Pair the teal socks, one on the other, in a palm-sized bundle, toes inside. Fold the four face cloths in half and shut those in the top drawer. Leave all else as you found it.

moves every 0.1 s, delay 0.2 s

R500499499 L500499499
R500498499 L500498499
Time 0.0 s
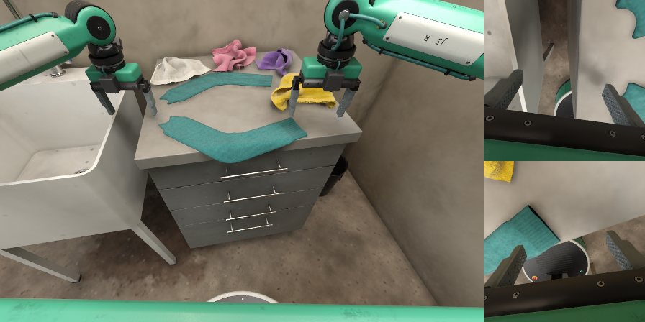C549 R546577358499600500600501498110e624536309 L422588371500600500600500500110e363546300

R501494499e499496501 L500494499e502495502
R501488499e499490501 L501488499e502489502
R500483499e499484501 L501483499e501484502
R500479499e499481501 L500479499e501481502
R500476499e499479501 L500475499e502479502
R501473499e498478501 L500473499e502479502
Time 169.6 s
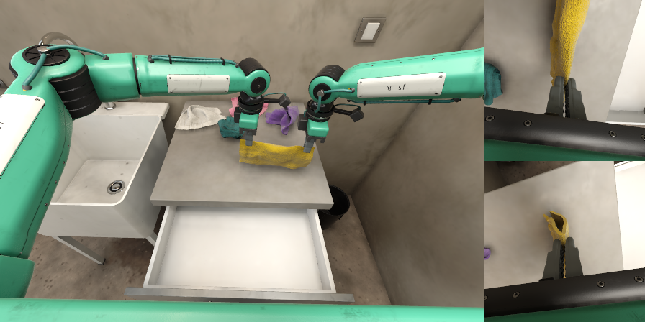C549 R551615362500600500487500401004e619528309 L505615368500600500487500401004e421544331

R501503467499496500500 L500503461499496500500e493496498
R501503467499496500500 L501502461499496500500
R502502466499496500500 L500502460500496500500
R502502466500496500500 L500503460500496500500
R502504468500496500500e508499492 L500505462500496500500
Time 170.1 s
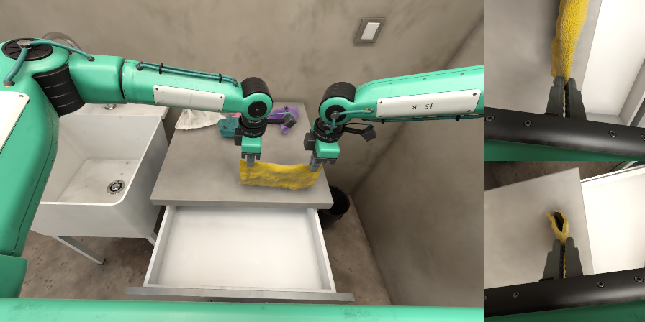C549 R552617344500600500494500400004e627528303 L506617347500600500494500400004e417541330

R500514475502497500500 L500514472502498500500
R499525483505499500500e505518502 L499525483504499500500
R499531487506499500500e506529504 L499532488505499500500
R499531488506499500500 L499532488506500500500
R498530487506500500500e502525505 L499530488507500499500
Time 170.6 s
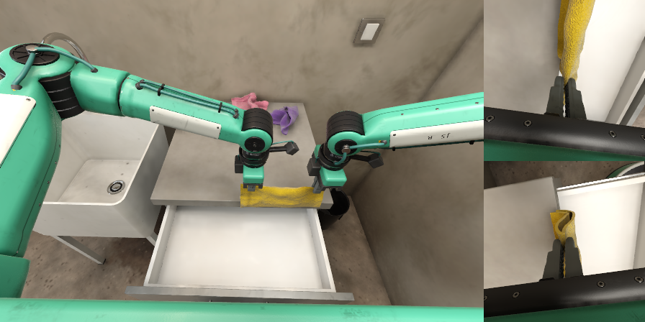C549 R553626332500600505498505400004e632531300 L506626333500600505498505400004e417543331

R498529488506500500500e504531503 L498530488507500499500e508513503
R498527492506500500500e503530503 L498527492506500500500
R499524496506500500500e500520504 L499524496505500500500
R499523498505500500500e499518504 L499523498505500500500
R499522498505499500500e501524501 L499523499505500500500
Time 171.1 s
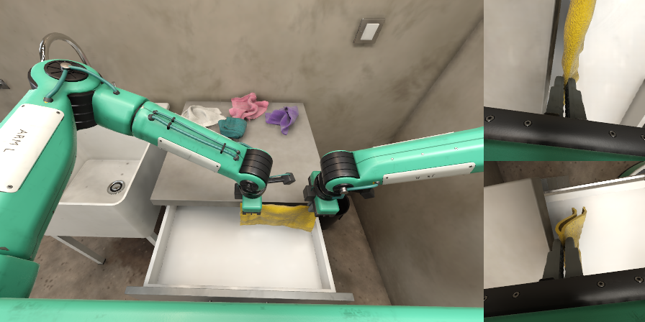C549 R552641327500599514498514401004e634546302 L506641328500599515498515401004e421550333

R499522498505499500500e503528499 L499523498505500500500
R499521497505500500500e501525499 L500521497505500499500e504510502
R499517495504500500500e498519500 L499516495504500499500e505512501
R499511492503500500500e500510500 L499511493503500500500e505513500
R499509490502500500500 L498510491502500500500e504510500
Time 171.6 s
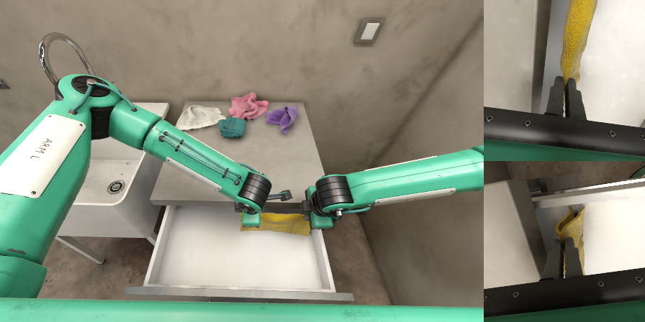C549 R552655326500597523499523403004e634559302 L506654327501597524498524403004e425558333

R499508490502500500500 L499509491502500500500e505509500
R499509491502500500500 L499508491502500500500
R499509491502500500500 L499509490502500500500
R499510489502500500500 L499510489502500500500
R498511486502500500500 L498511487502500500500
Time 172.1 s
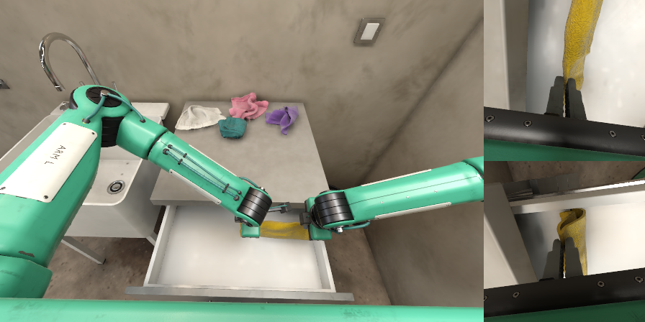C549 R552660321500596527499527404004e634564302 L506660322500596527498527404004e428563333

R498511485502500500500e501518496 L499511485502500500500
R499511486502500500500e504521492 L499511485502500500500
R500511486502500500500e502520492 L499512486502500500500
R499511486502500500500 L499512486502500500500
R498510486502500500500 L498511486502500499500
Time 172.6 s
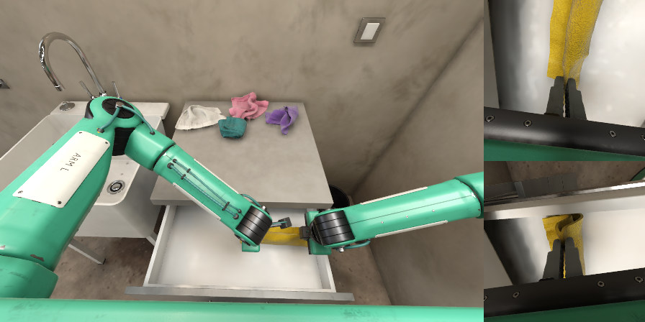C549 R552666315500595530499530405004e635572300 L506666315500595530498530405004e431569333

R498510486502500500500 L498510486502500499500
R499510486502500500500 L499509486502500500500
R499509486502500500500 L499510486502500500500
R499509486502500500500 L499510486502500500500
R499509487 L499509487502500500500e508510498
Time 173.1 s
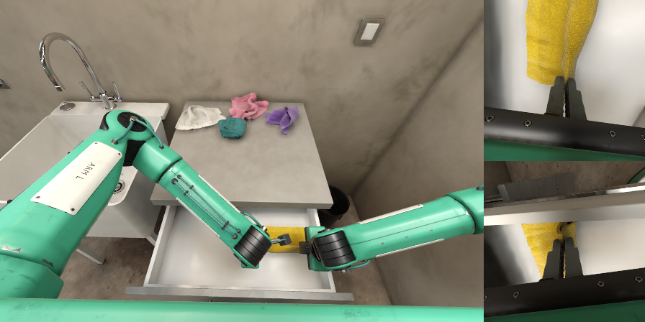C549 R552673307500595533499533406004e635580298 L506673308501595533498533405004e435576332

R499505491 L499505492e506505499
R499501496501500500500 Le501501500
L499500499
hold
R500499500500500500510 L499499499500500500510
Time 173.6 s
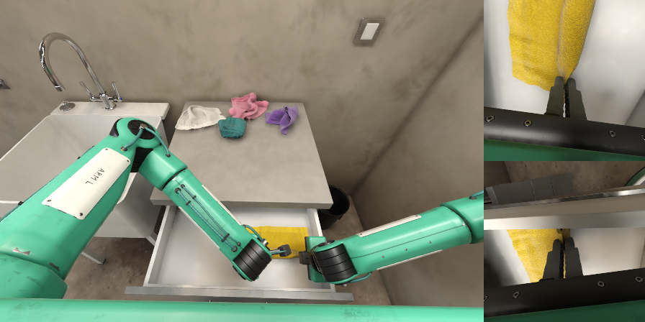C549 R552676303500594534499534406004e634585297 L505676304501594534498534406004e438581331

R500499499497500500505 L499499499498500500505
R499499498495500500508e501498499 L500499498495500500512
R499499497495500500500e501498499 L499499497494500500500
R499499497494500500513e500496501 L499499497494500500515
R499499497494500500500 L499499497494500500500
R499499496494500500500 L500499496494500500500
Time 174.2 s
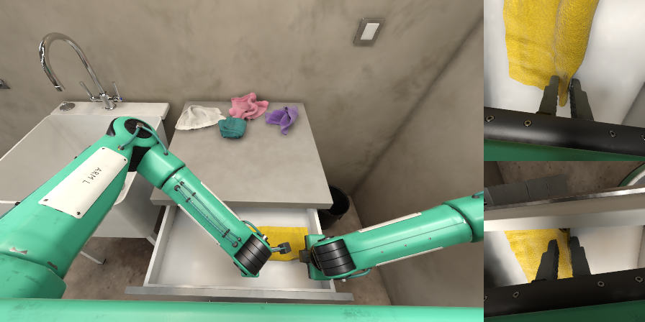C549 R552676303500596529498529404016e635584296 L505676303500596528498528404016e436580331

R500499493493500500500 L499499493493500500500
R499499491492500500500 L499499491493500500500
R499499490492500500500 L499499490493499500500
R499499489493500500500 L499500489492500500500
R499499489493500500500 L499500489492500500500
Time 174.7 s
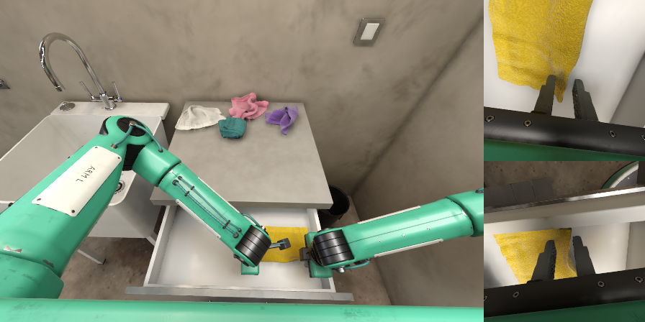C549 R552676300500598517498517402024e635582297 L505676301500598518498518402024e433580332

R499498490493500500503 L499498490493500500503e497499500
R500491493494500499500 L499490492495500500500e497492502
R500482495496500499503 L499482495497500500503e496487503
R499477496498500500500 L499478497497500500500
R499476498498500500500 L499476498
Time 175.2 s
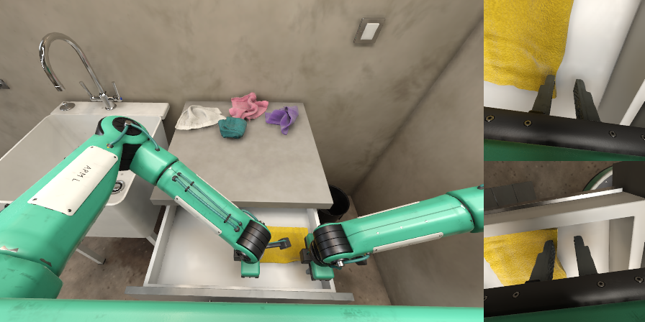C549 R552674295500600503498503400027e635579298 L505674296500600504498503400027e431579332

R500472505e504480501 L499471505499500500500
R500466512500500500505e503475501 L499466511499500500505
R499463515e503474500 L500463515
R499463515500500500503 L500463515
R500463515 L500463515
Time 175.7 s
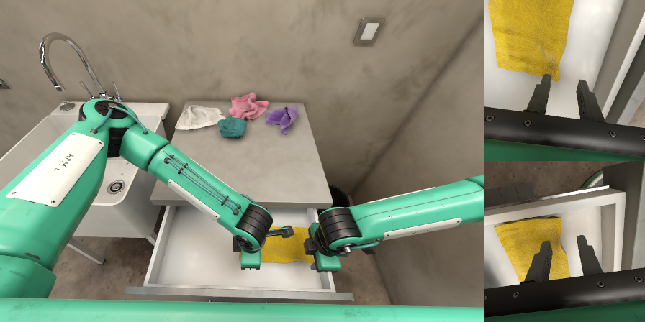C549 R552660297500600500498500400035e637570298 L505660298500600500498500400035e428569333

R500463515500500499500 L499463515500500500505
R500463516 L499463515
R499466515 L500465514
R499478509e500484500 L500478508
R499492502500500500503e499492501
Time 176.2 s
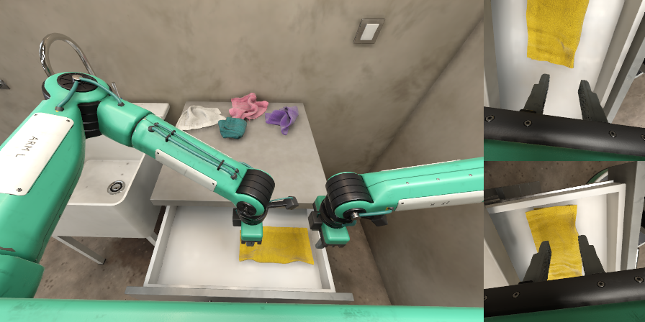C549 R552642305500600500498500400038e640558296 L505642306500600500498500400040e422555333

Re500499500 Le502497500
L499500500
hold
L499499499
hold
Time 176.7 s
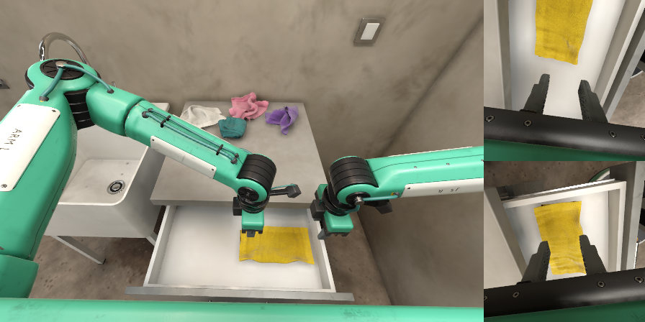C549 R552634308500600500498500400041e640553296 L506634309500600500498500400040e421550333

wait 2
B507500500
B519500500
B532500500
B541500499
B547500499
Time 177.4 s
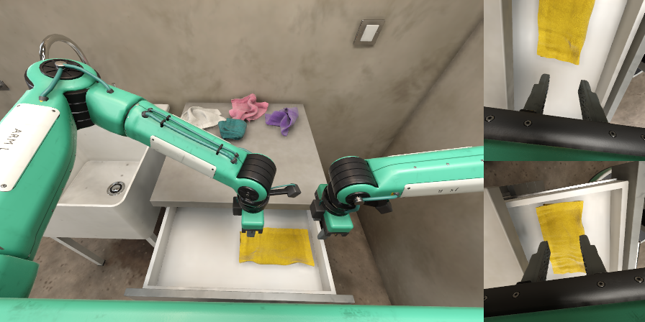C548 R552634309500600501498501400041e640554299 L506634310500600500498500400040e421550336

B548500500
B544500500
B536500500
B525500500
B511500500
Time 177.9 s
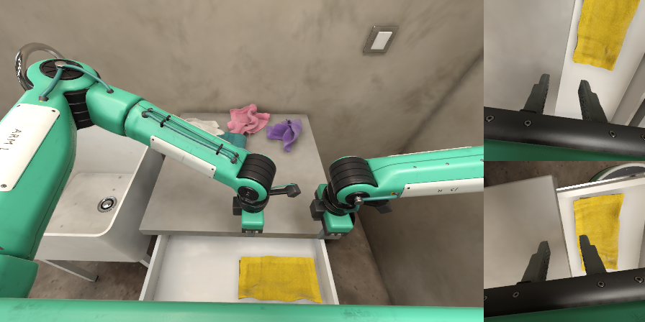C549 R552635308500600500498500400041e640553295 L506635309500600500498500400040e421550332

hold
hold
hold
hold
hold
